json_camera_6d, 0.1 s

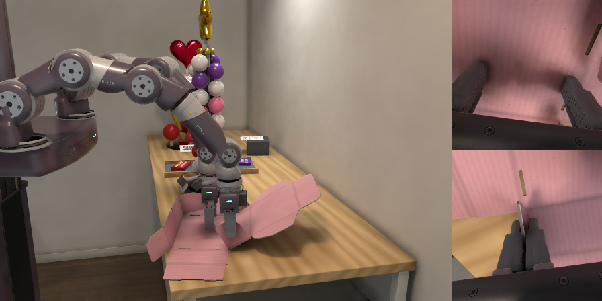R 14 220 1195, 3 97 25, 5 -25 97, 8. L -46 217 1381, 1 97 25, 4 -25 97, 94. Base. Camera 572, -1 -97 -25
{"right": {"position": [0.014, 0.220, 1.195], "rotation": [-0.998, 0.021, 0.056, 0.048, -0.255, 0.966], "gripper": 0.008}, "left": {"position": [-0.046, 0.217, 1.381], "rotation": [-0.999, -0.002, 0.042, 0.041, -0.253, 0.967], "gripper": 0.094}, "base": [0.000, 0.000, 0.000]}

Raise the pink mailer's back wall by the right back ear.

{"right": {"position": [-0.020, 0.228, 1.199], "rotation": [-0.999, 0.002, 0.044, 0.042, -0.254, 0.966], "gripper": 0.006}, "left": {"position": [-0.046, 0.227, 1.384], "rotation": [-0.999, 0.001, 0.033, 0.032, -0.249, 0.968], "gripper": 0.094}, "base": [0.000, 0.000, 0.001]}
